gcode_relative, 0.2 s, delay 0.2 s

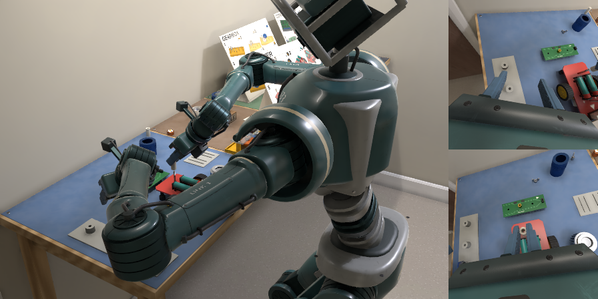R 444 40 132, 64 0 -77, 0 -100 0, 14. L 452 248 130, 62 -27 -74, -41 -91 -1, 66. Base. Camera -257 911 745, 47 -75 -47, -85 -52 0

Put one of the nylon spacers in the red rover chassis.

T1 G91 G1 X0.9 Y-1.3 Z-3.3 A0.4 B0.3 C0.0 S6.5
